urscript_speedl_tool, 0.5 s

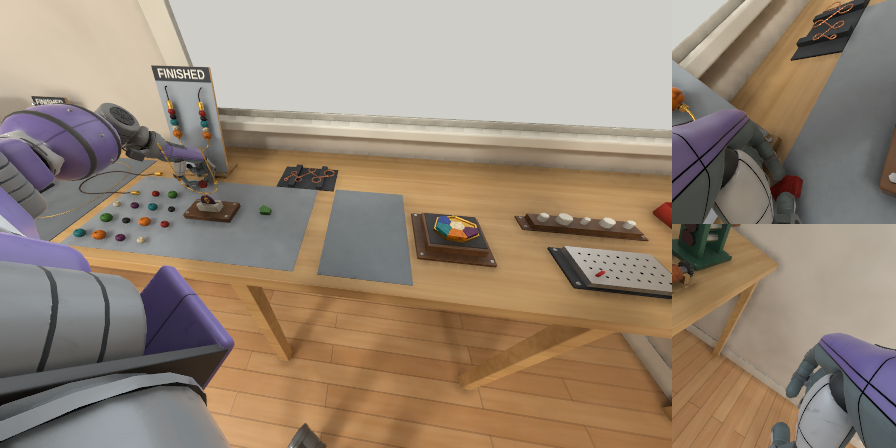R 650 227 -94, 0 100 0, 99 0 -11, 16, tips 17 25 107, 17 69 108, 6 43 74, -10 40 66. L -392 390 547, -1 100 0, -70 0 -71, 7, tips 18 -30 106, 18 -60 108, 6 -43 74, -10 -40 66. Base. Head 40 46. Camera 393, 0 71 70, 100 0 0

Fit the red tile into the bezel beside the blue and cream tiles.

speedl(in_tool([0.000, 0.000, 0.000, 0.00, 0.00, 0.00]), a=5) # right
rq_move(211) # right
set_thumb([0.000, 0.000, 0.000]) # right
set_index([0.000, 0.000, 0.000]) # right
set_middle([0.000, 0.000, 0.000]) # right
set_ring([0.000, 0.000, 0.000]) # right
speedl(in_tool([0.000, 0.000, 0.000, 0.00, 0.00, 0.00]), a=5) # left
rq_move(255) # left
set_thumb([0.000, -0.009, -0.002]) # left
set_index([0.002, 0.006, -0.001]) # left
set_middle([0.000, 0.000, -0.009]) # left
set_ring([0.000, 0.000, -0.009]) # left
set_base([0.000, 0.000, 0.000])
set_head([0.00, 0.00])
